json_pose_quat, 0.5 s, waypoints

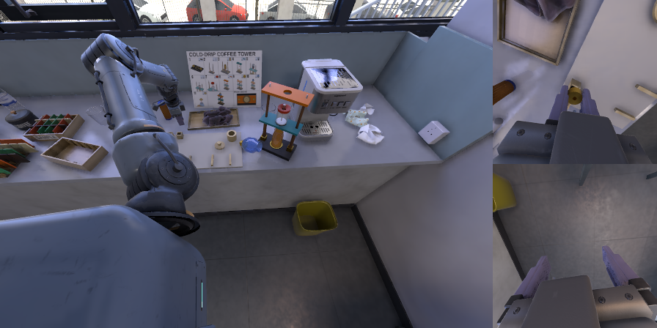R 530 -256 947, 0 0 -100, 0 -100 0, 94. L -73 848 1101, -2 10 -99, 15 -98 -10, 25. Base. Head 81 55. Camera 172 71 1717, 9 57 -82, 99 -16 0
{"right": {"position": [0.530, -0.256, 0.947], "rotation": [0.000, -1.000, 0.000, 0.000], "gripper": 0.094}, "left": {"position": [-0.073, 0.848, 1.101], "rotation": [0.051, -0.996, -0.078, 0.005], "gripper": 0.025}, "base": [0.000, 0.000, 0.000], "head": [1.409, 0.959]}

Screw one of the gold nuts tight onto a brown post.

{"left": {"position": [-0.006, 0.803, 1.185], "rotation": [0.043, -0.987, -0.152, 0.006], "gripper": 0.014}, "head": [1.407, 0.959]}
